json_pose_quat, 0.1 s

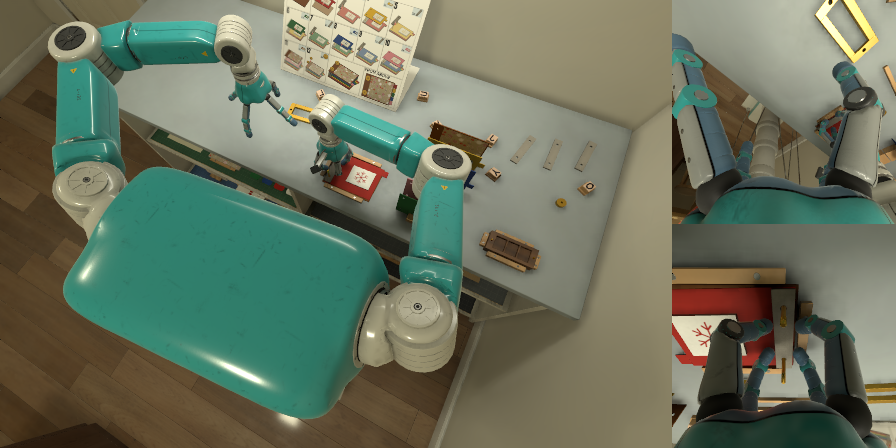R 422 25 21, -1 -1 -100, 77 63 -1, 37, tips 0 -26 123, 25 0 123, 0 24 122, -25 0 123. L 426 216 162, 0 0 -100, 100 -9 0, 124, tips 0 69 123, 96 0 109, 0 -69 123, -95 0 110. Base. Camera -6 -209 845, 30 18 -94, 38 -92 -6
{"right": {"position": [0.422, 0.025, 0.021], "rotation": [0.003, -0.427, -0.904, 0.006], "gripper": 0.037, "thumb": [0.000, -0.026, 0.123], "index": [0.025, 0.000, 0.123], "middle": [0.000, 0.024, 0.122], "ring": [-0.025, 0.000, 0.123]}, "left": {"position": [0.426, 0.216, 0.162], "rotation": [0.001, 0.739, 0.673, -0.001], "gripper": 0.124, "thumb": [0.000, 0.069, 0.123], "index": [0.096, 0.000, 0.109], "middle": [0.000, -0.069, 0.123], "ring": [-0.095, 0.000, 0.110]}, "base": [0.000, 0.000, 0.000]}

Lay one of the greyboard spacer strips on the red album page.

{"right": {"position": [0.422, 0.025, 0.027], "gripper": 0.040, "thumb": [0.000, -0.027, 0.123], "index": [0.027, 0.000, 0.123], "middle": [0.000, 0.027, 0.123], "ring": [-0.027, 0.000, 0.123]}, "left": {"ring": [-0.097, 0.000, 0.108]}}
